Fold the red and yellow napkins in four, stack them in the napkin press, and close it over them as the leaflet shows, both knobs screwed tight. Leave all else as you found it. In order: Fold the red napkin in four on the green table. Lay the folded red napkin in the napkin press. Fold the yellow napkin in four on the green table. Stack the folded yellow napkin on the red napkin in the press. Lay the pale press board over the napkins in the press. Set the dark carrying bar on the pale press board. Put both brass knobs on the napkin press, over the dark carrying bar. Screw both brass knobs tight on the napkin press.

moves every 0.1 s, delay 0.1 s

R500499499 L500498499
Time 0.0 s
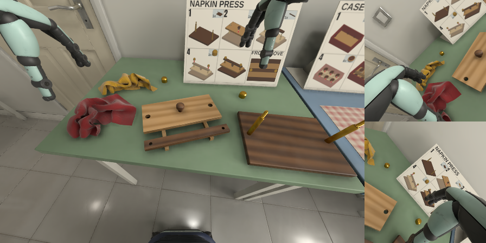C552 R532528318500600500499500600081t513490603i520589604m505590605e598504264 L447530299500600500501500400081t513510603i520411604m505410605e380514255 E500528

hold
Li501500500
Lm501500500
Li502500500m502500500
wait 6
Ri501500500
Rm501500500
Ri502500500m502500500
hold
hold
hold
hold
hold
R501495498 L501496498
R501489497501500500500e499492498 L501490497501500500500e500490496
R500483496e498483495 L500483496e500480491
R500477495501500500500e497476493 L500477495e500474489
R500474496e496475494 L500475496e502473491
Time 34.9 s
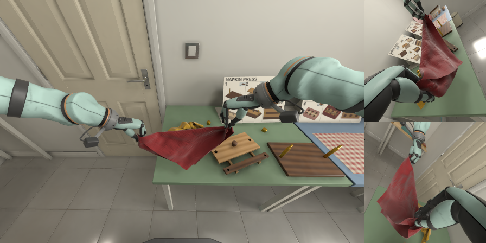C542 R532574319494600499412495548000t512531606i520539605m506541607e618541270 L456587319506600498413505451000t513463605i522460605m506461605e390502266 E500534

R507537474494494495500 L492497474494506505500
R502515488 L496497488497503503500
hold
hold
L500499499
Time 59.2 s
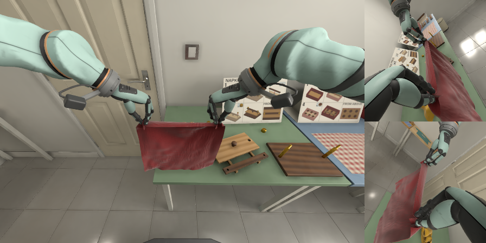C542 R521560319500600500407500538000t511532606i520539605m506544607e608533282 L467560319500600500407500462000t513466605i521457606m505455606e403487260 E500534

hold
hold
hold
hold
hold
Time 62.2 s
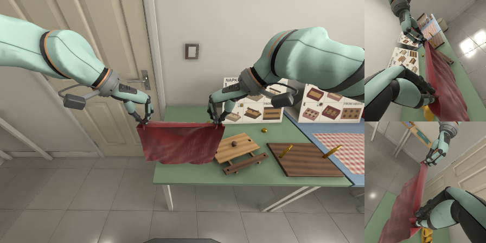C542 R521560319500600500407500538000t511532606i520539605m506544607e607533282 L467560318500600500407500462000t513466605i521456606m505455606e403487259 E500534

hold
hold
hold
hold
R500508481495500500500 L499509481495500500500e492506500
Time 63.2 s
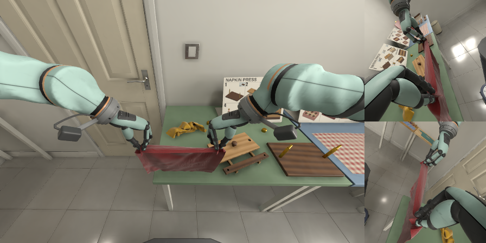C542 R520576302500599486407505537000t511532606i520539605m506543607e612538279 L466577302500599486407494463000t513466605i521456606m505455606e395495264 E500534

R501551495 L500551494499500500500
R500550501 L500550501
R500546510 L500546510
R500541519 L499541519
R500532528 L499533528
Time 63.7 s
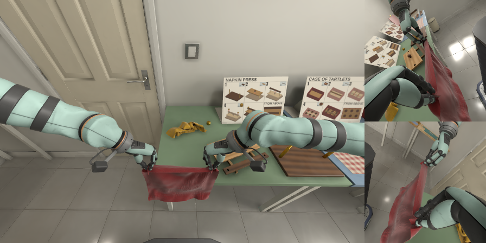C542 R520603306499599484407505537000t511532606i520539605m506543607e611554281 L466603306500599485407494463000t513466605i521457606m505456606e400506281 E500534

R500524535502500499500 L499524535502500500500
R500515541504500499500 L498515541504499500500
R501508545504500500500 L499508545504499500500
R501504547504500500500 L499504546504500500500
R501502548505500500500 L499503547505500500500
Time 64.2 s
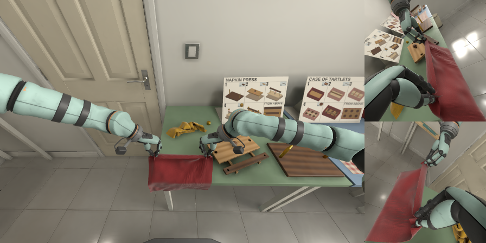C542 R520611326500599488407504537000t511532606i520539605m506543607e606560286 L467611326500599488407495463000t513466605i521457606m505455606e401518289 E500534

R500502548505500500500 L499502548505500500500
R500502548505501500500 L499502548504500500500
R501502548505501500500 L499502548505499500500
R501502548505500499500 L499502548505499500500
R501502548505500499500 L499502547505500500500
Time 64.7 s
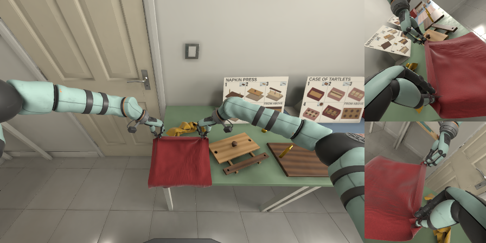C542 R520613353499600495407501537000t511532606i520539605m506543607e594565294 L466613353500600495407498463000t513466605i521457606m505456606e406530297 E500534

R501501545505501500500 L499502544504500500500
R501500527 L499501527503499500500
hold
L500498499
L500498498501500500500
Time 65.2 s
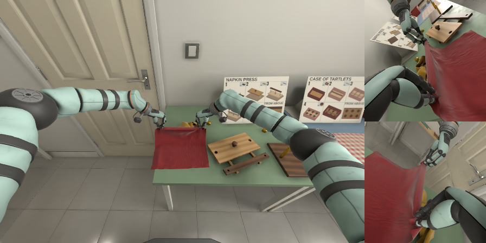C542 R520614368499600499407500537000t511532606i520539605m506543607e582567299 L466614367500600499407500462000t513466605i521457606m505456606e413540302 E500534

hold
hold
R500499500
hold
L499498498
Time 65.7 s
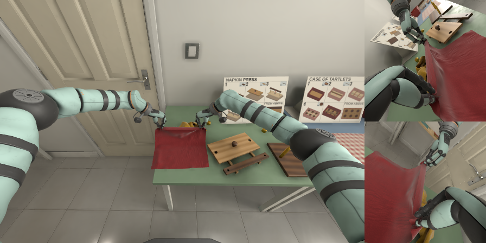C542 R520614368500600500407500538000t511532606i520539605m506543607e582567300 L467615368500600500407500463000t513466605i521457606m505456606e413540302 E500534

hold
R501500496500494500500 L499500495500504500500
R501506490500482500500 L500505487500514500500
R501510484500475498500e489506503 L500509479500520501500
R500511479500476496500e493503502 L500510475500520503500i498506498
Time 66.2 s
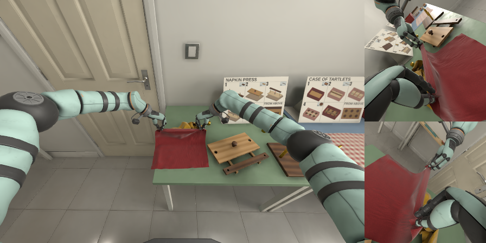C542 R520617364501600500401501516000t511532606i520539605m506543607e580569300 L466617363499600500402499479000t513466605i521456606m505456606e412542302 E500534

R500510474500482493500 L502509471499516507500
R501509468500489488500 L503509466498510512500
R501509464500494485500 L504510462499505516500
R501510461500497483500 L504510460499502518500
R501512462500499483500 L503512461499500517500
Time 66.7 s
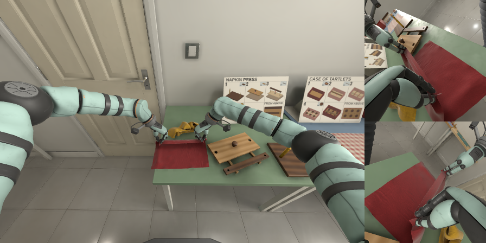C542 R520623347523597502403523496000t511532606i521540605m506543607e584567299 L468623345477597500403477496000t513466605i521455606m505456606e416532302 E500534

R501514466500500486500 L501515464499500514500
R501517471499500490500 L500518469499500510500
R502521475 L500521474e511503503
R503522479 L499522479
R502521485 L499522484
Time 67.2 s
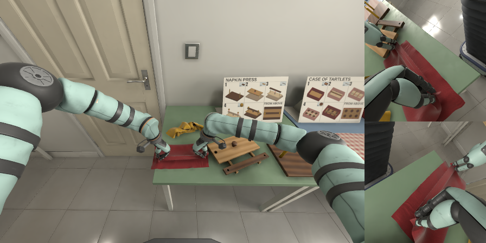C542 R521633333537593501407537496000t511532606i521540605m506543607e587569298 L468634330463593499407463496000t513467605i521455606m505456606e425529303 E500534

R502518491500501503500t502513496 L498519489500500497500
R504513496500501511500 L497514494500500489500
R504508498499500520500 L496510497500500480500
R504506498499500526500 L495507497501500474500
R504504499500500523500t502511496i498496498m499494496 L493504498501500477500t500492497i498505498m500503499
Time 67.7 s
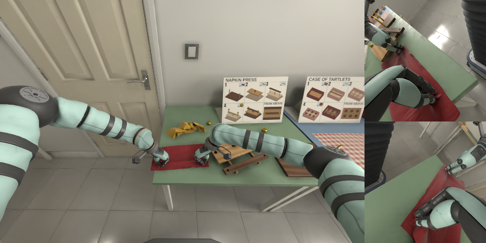C542 R521640330510599500401510496000t511532606i521539605m506543607e595580289 L469641328489599499401489496000t513467605i521456606m505458605e407543300 E500534

R503501500500500512500t502501498i500506501m500503498 L493502499501500488500t500501499i499496500m500495500
Rt502490499i502516502m500513499 L495502499t499512499i501487500m500485500
R502500500t502485499i500522501m500517499 Lt499516500i500485500m500483501
Rt501485500i500516500m500516500 L498500500t499515500i499485499m500483500
Rt500492500i499513498m500509500 L498500499t500511500i499485499m500488500
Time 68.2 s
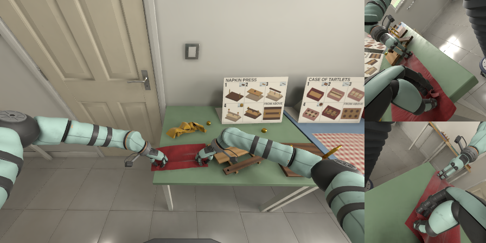C542 R522641331500600500400500496025t513520604i521557606m506558605e598583286 L467642328500600500400500496023t513479605i520444605m505442605e399550297 E500534

R500498499i499509498 L498500498t500507500i499488499m500492500
R501498499i499505499 Lt500503500m500495501
Ri500500501 L499499498t500499500i499496500
Ri500498501 L498499499i500501501
R501496499 L498496499i501505501m501499501
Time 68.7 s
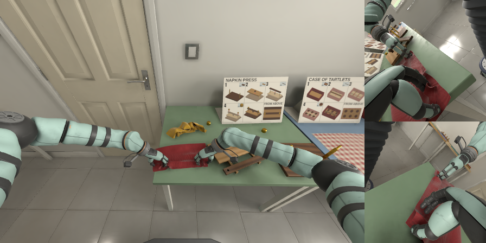C542 R522641331500600500400500496033t513517605i520563605m506562605e598583286 L466642328500600500400500496038t513484604i519433605m505435605e398550296 E500534

R501490499 L499490498
R500479499i500499500 L499480498i500504500m500502500
R500467499 L499468499i500502500m500503500
R500468499 L500468499m500503499
R500482499 L500482499
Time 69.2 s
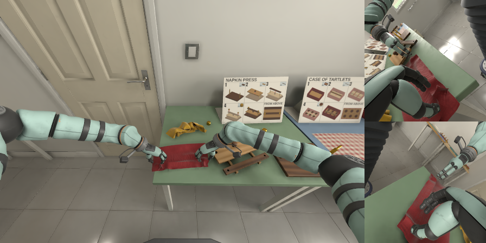C542 R522629331500600500400500496032t513517605i520562605m506562605e600576287 L465630328500600500400500496033t513483604i520438605m506437605e396542294 E500534

hold
L500499499m500501500
hold
R494499503t500495500i500505500m500505500 L505499499t500506500i500494500m500495500
R481500512500499500500t500494500i500506500 L515499499500499500500t500511500i500489500m500489500
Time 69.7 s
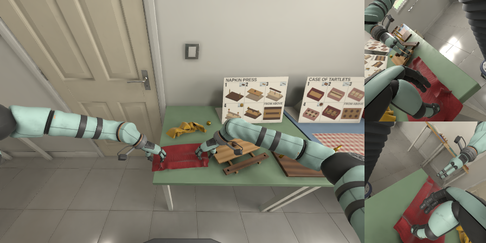C542 R521628331500600500400500496034t513516605i520562605m506563605e599576288 L466629328500600500400500496034t513484604i520437605m506437605e397541294 E500534

R472501519m500505500 L522500500500498500500t500511500i500489500m500489500
R469501522501498500500 L523501500500498500500
R469501522501498500500 L523501500500498500500
R469500521 L524501500
R469500521501499500500 L524500499501498499500
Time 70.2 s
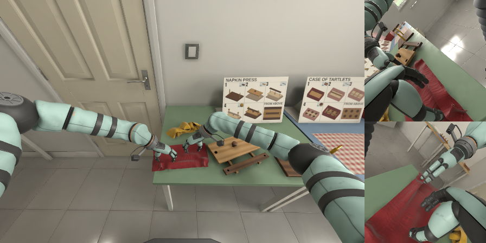C542 R505630343500600499400500493044t513511605i520567605m506568605e580578298 L479631328499600499400499493055t513495604i520427605m506427605e408540300 E500534

R470500522501498500500 L523500498
R469500522501498500500 L523501499500498500500
R469500522 L524501500500498500500
R475500517501499500500 L520500499
R488499507
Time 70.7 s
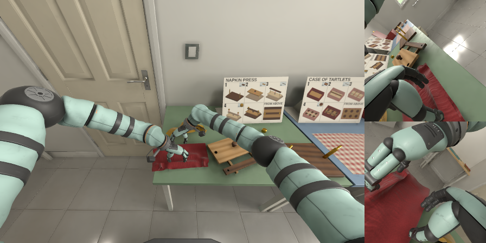C542 R489631355500600499401500490044t513511605i520567605m506568605e555577303 L491632328500600500401500490056t513495604i520427605m506427605e419539304 E500534

L502499498
R500498498
hold
hold
hold
R501498498 L500498499
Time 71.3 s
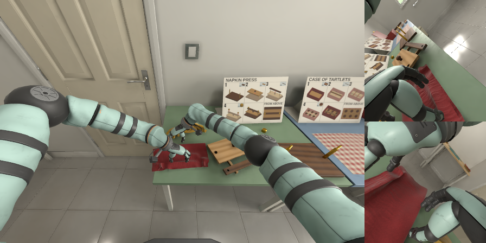C542 R488631356500600500401500489044t513511605i520567605m506568605e554577303 L492632328500600500401500490056t513495604i520427605m506427605e420539304 E500534

R501498497
hold
hold
hold
R500510499 L500510500
R500520499 L500520500
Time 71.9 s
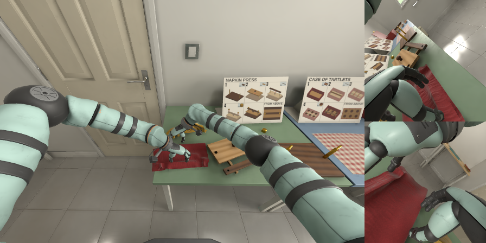C542 R489632356500600500401500489044t513511605i520567605m506568605e553578303 L492632328500600500401500490056t513495604i520427605m506427605e420541304 E500534

R500518499 L500519500
R501513499 L500513500
R501510498 L500510499
R501507498 L501507498
R500503498 L501503499
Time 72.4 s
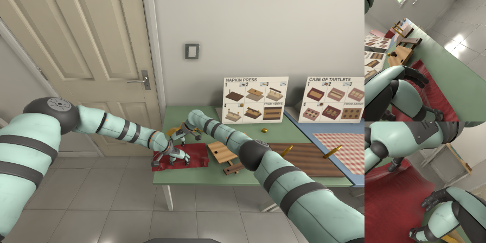C542 R489641356500600500401500490044t513511605i520567605m506568605e549581301 L492642329500600500401500490056t513495604i520427605m506427605e421547305 E500534

L500501499
hold
Rt500504500i500497500m500497500 Lt500496500i500503500m500503500
Rt500506500i500495500m500495500 Lt500494500i500505500m500505500
Li500506500
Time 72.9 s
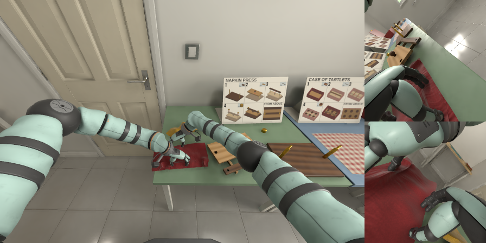C542 R488642356500600500401500490040t513513605i520565605m506566605e549581301 L492642329500600500401500490053t513494604i520428605m506429605e421548306 E500534

Rt500505500i500495500m500495500 Lt500494500m500505500
Rt500504500i500495500m500495500 Li500505500m500505500
Rt500504500i500495500m500495500 Lt500495500i500505500
Rt500504500i500495500m500495500 Lt500495500i500505500m500505500
Rt500505500i500495500m500495500 Lt500495500i500505500m500504500
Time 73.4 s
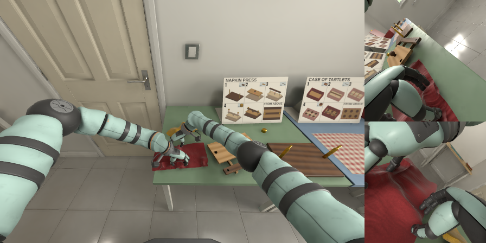C542 R488641356500600500401500490027t513519605i520559605m506558605e549581301 L492642329500600500401500490043t512490604i520433605m506435605e421548306 E500534

Rt500505500i500494500m500495500 Lt500495500i500505500m500504500
Rt500505500i500494500m500495500 Lt500495500i500505500m500504500
Rt500505500i500494500m500495500 Li500505500m500504500
Rt500505500i500494500m500495500 Lt501495500i500505500m500504500
Rt500506500i500493500m500494500 Li500505500m500504500
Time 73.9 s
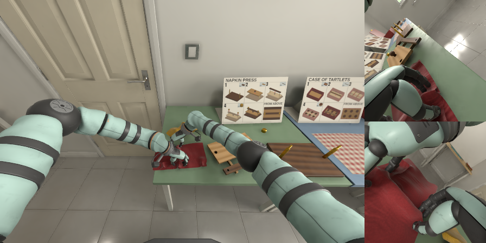C542 R488641356500600500401500490015t513524605i520552606m506552606e549581301 L492642329500600500401500490035t512487604i520438605m506441605e421548306 E500534

Rt500506500i500493500m500494500 Lt501495500i500505500m500504500
Rt500506499i500493499m500494499 Lt500495500i500505500m500504500
Rt500507500i500492499m500494500 Lt500495500i500505500m500504500
Rt500506500i500492499m500494500 Lt500495500i500505500m500504500
Rm500494499 Lt500495500i500505500m500504500
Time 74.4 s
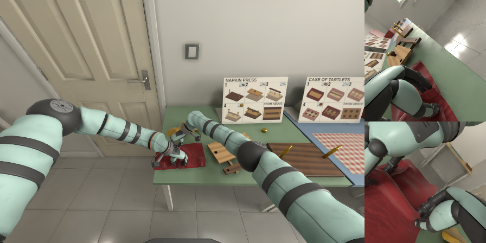C542 R488641356500600500401500490001t513530606i521543606m506544606e549581301 L492642329500600500401500490024t512482605i520444605m506447605e421548306 E500534

Rt500506498i498497499m499496498 Lt500494500i500505500m500504500
Rt501513496i498495498m499494497 Lt500494500i500506500m500505500
Rt501515496i497494498m498493497 Lt501494500i499506500m500505500
Rt501515496m499493497 Lt501493500i499506500m500505501
Lt501493499i499507499m500505500
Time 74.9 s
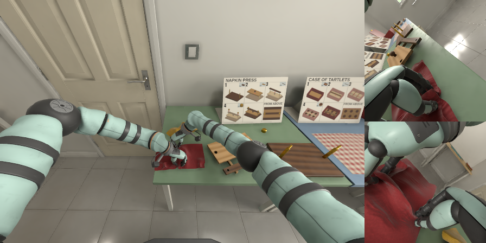C542 R488641356500600500401500489000t512530606i520541605m505542606e549581302 L492641329500600500401500490012t512477605i520450606m506454605e421548306 E500534

Lt500493500m500506500
Lt500493499i500501499m500506499
Lt500496500m500505500
Lt501494499i500503500m499503499
Lt501490497i499506499m499504497
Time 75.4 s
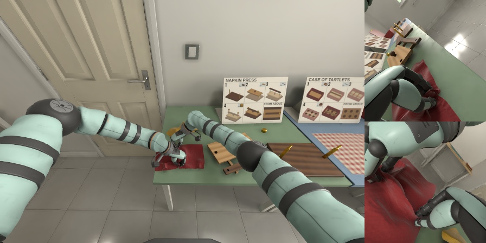C542 R488641356500600500401500490000t512531606i520542605m506542606e549581302 L492641329500600500401500490003t512473605i520454605m506459606e421548306 E500534

Li499507498m499504497
Lt501489497m499505498
Lt501490497i499504499m499505498
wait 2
R502487499 L500488499
R502474499e514488506 L500475499
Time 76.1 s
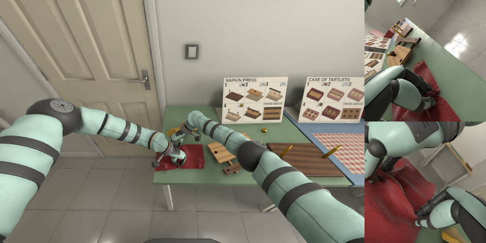C542 R489639356500600500401500490000t512533606i520541605m506539605e550580302 L492640329500600500401500490000t512471605i520458605m505459606e421546305 E500534

R501467498e513484507 L500468499
R500469497 L501469498
R500479497 L501480498
hold
hold
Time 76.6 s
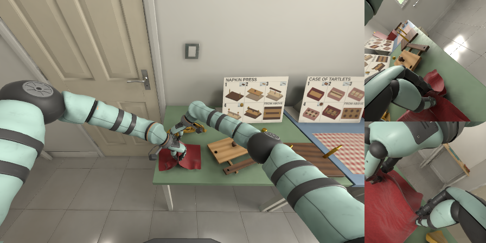C542 R489627356500600500401500490000t512533606i520541605m506538605e555575304 L492628329500600500401500490000t512471605i520458605m505459606e419536304 E500534

L500499500
hold
hold
hold
L501498498
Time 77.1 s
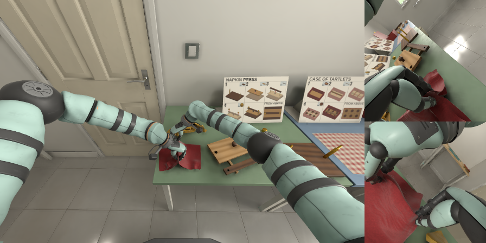C542 R488627356500600500401500489000t512533606i520541605m505538605e555575303 L492628329500600500401500490000t512471605i520458605m505459606e419536303 E500534

L501499498
hold
hold
hold
hold
R501474499 L500474499
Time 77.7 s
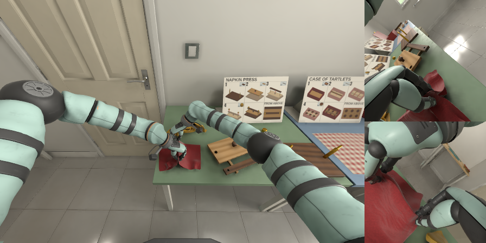C542 R488628356500600500401500489000t512533606i520541605m505538605e555575303 L492628328500600500401500490000t512471605i520458605m505459606e420536303 E500534

R501450499 L500450499e491469490
R501442498 L501442497e490468487
R500442497 L501442497e490471486
R500443498 L500443499e490473485
R500444499 L500444500e492475485
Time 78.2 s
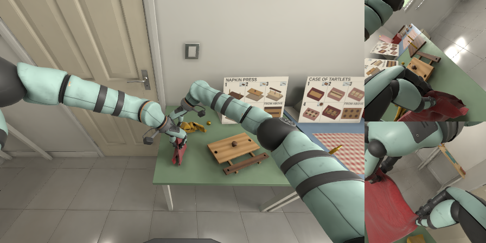C542 R488601356500600500401500490000t512533606i520541605m505538605e559562306 L492602328500600500401500490000t512471605i520458605m505459606e415521298 E500534

R500443500 L501443499e495476485
R500447499 L500447498e496480486
R501467498 L500467498e499490493
R501488498 L501489499e499499499
L501498500
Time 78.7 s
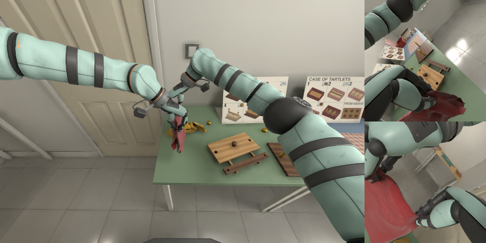C542 R489577356500600500401500489000t512533606i520541605m505538605e558548307 L492578329500600500401500490000t512471605i520458605m505459606e412509290 E500534

hold
hold
hold
hold
hold
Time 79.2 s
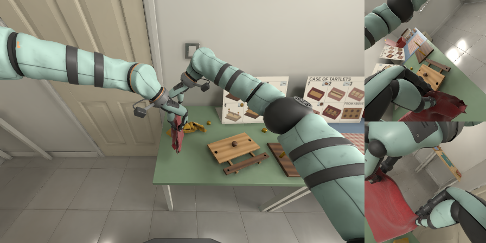C542 R489578356500600500401500489000t512533606i520541605m505538605e558547307 L492578328500600500401500490000t512471605i520458605m505459606e412509289 E500534

B500497500
B500490500
B501482500
B501475500
B501468500
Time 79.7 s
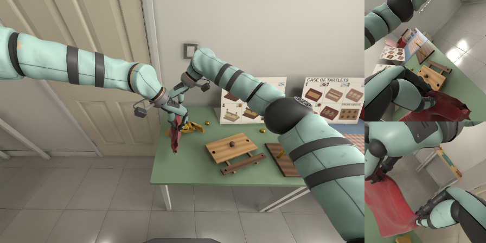C542 R489578356501600500401501489000t512533606i520541605m505538605e560548307 L493578328501600500401500490000t512471605i520458605m505459606e414509290 E500534

B501461500
B501455500
B501449500
B502444501
B502440501
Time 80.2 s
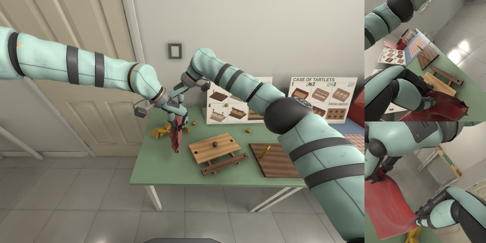C542 R489578356500600500401500489000t512533606i520541605m505538605e556548307 L492578328500600500401500490000t512471605i520458605m505459606e410509289 E500534

B502437500
B502434500
B502431500
B501430500
B501430500
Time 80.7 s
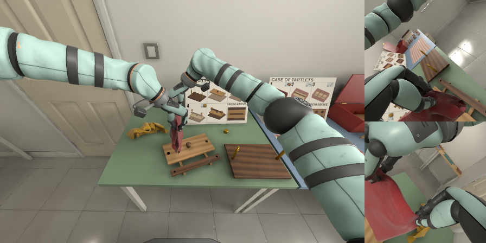C542 R489578356500600500401500489000t512533606i520541605m505538605e558548306 L492578328500600500401500490000t512471605i520458605m505459606e412509289 E500534

B502431500
B502432500
B502434500
B502437500
B502440500
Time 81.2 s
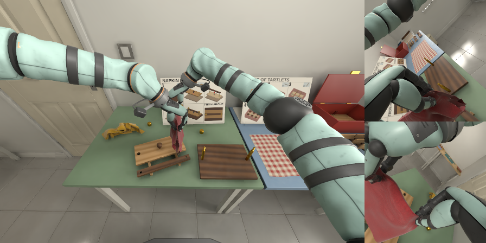C542 R488578356500600500401500489000t512533606i520541605m505538605e557548307 L492578328500600500401500490000t512471605i520458605m505459606e412509289 E500534

B502445501
B501450501
B501456500
B501462500
B501469500
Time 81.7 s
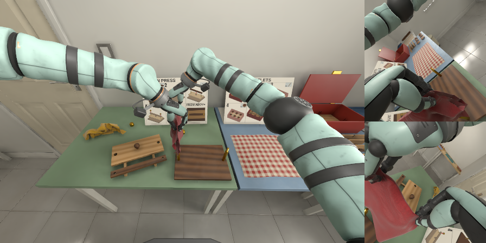C542 R488578356500600500401500489000t512533606i520541605m505538605e557548307 L492578328500600500401500490000t512471605i520458605m505459606e411509289 E500534

B501476500
B500484500
B500491500
hold
hold
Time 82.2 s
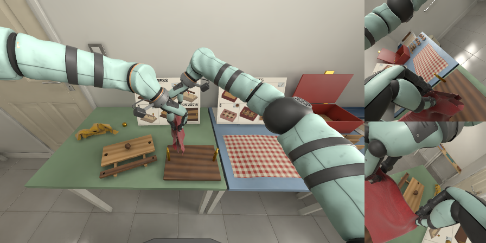C542 R488578356500600500401500489000t512533606i520541605m505538605e557547307 L492578328500600500401500490000t512471605i520458605m505459606e411509289 E500534

hold
L500499499
hold
hold
hold
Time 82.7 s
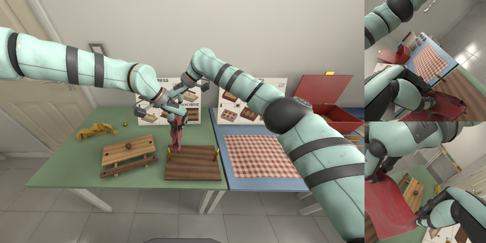C542 R489578356500600500401500489000t512533606i520541605m505538605e558548307 L492578328500600500401500490000t512471605i520458605m505459606e412509289 E500534

hold
hold
hold
hold
hold
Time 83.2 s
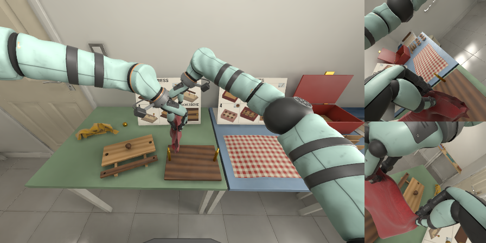C542 R489578356500600500401500489000t512533606i520541605m505538605e558548307 L492578328500600500401500490000t512471605i520458605m505459606e412509289 E500534

hold
hold
hold
hold
hold
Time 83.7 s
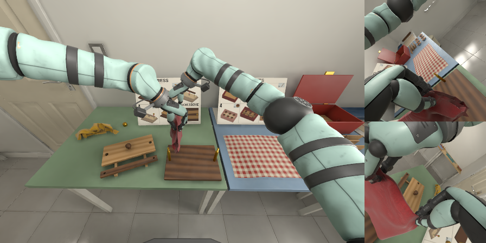C542 R489578356500600500401500489000t512533606i520541605m505538605e558548307 L492578328500600500401500490000t512471605i520458605m505459606e412509289 E500534

hold
hold
hold
R496508485500505500500 L490507485500505500500
R491518473500509500500 L481517473500509500500
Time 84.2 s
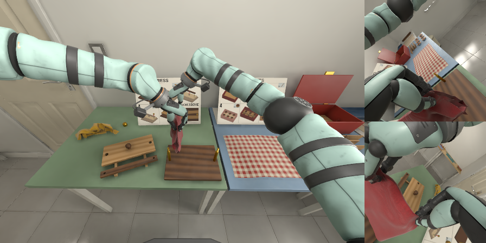C542 R488578355500600500400500491000t512533606i520541605m505538605e558548307 L491579328500600500400500491000t512471605i520458605m505459606e412509289 E500534

R491524476500508500500 L483522476500508500500
R494528484500505501500 L489526484500505500500
R496531493 L493530493
R497532498 L496532498
R498532499 L498532499
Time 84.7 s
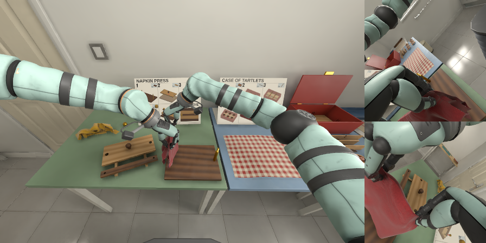C542 R484596347500600500400500501000t512533606i520541605m505538605e566559306 L484596319500600500400500501000t512471605i520458605m505459606e405516291 E500534

R499531499 L499531499
R502528498 L502529498
R508524498 L507525498
R514521498 L514521499
R518519499 L519519499
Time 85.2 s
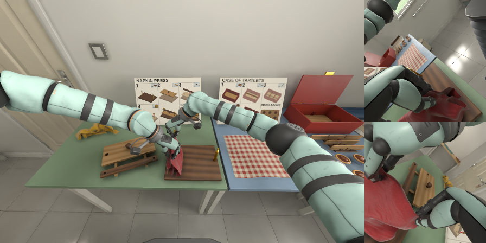C542 R486610347500600500400500501000t512533606i520541605m505538605e567567305 L486610319500600500400500501000t512471605i520458605m505459606e409523295 E500534

R520518499 L520517499
R521517499e513508495 L520517498
R521516498 L521517498
R520516498500500499500 L520516499
R520517499 L520516498
